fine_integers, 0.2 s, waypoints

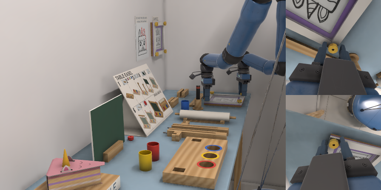R 334 -389 41, 0 0 -100, -64 77 0, 37. L 475 -165 43, 0 0 -100, -54 84 0, 37. Base. Camera -300 1644 505, 55 -81 -22, -83 -55 -3
33442,-38851,4145,-10619,29548,5,3747,47487,-16539,4273,-8766,30146,-64,3732,0,0,0

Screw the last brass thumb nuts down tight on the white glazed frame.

33420,-38840,4183,-22274,22132,7,3747,47534,-16600,4312,-21268,23170,29,3732,-1,-55,1
